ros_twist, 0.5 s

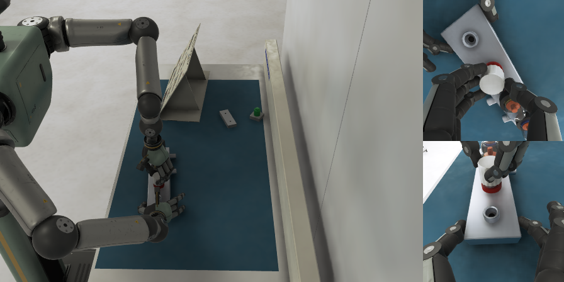R 466 -58 933, -10 86 -50, 99 12 1, 76, tips 0 -50 145, 23 84 142, 0 44 146, -23 82 143. L 455 27 986, -1 1 -100, -86 51 1, 34, tips 0 25 144, 23 -18 145, 0 -27 147, -23 -18 145. Base. Camera 687 -1052 2095, -3 75 -66, 100 2 -1

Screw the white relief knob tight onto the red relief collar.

right_twist: {linear: {x: 0.000, y: 0.000, z: 0.000}, angular: {x: 0.00, y: 0.00, z: 0.00}}
right_gripper: {position: 0.061}
right_thumb: {thumb_x: 0.000, thumb_y: 0.000, thumb_z: 0.000}
right_index: {index_x: 0.000, index_y: 0.000, index_z: 0.000}
right_middle: {middle_x: 0.000, middle_y: 0.000, middle_z: 0.000}
right_ring: {ring_x: 0.000, ring_y: 0.000, ring_z: 0.000}
left_twist: {linear: {x: 0.000, y: 0.000, z: -0.011}, angular: {x: 0.00, y: 0.00, z: 0.00}}
left_gripper: {position: 0.019}
left_thumb: {thumb_x: 0.000, thumb_y: 0.000, thumb_z: 0.000}
left_index: {index_x: 0.000, index_y: 0.000, index_z: 0.000}
left_middle: {middle_x: 0.000, middle_y: 0.000, middle_z: 0.000}
left_ring: {ring_x: 0.000, ring_y: 0.000, ring_z: 0.000}
cmd_vel: {linear: {x: 0.000, y: 0.000}, angular: {z: 0.000}}
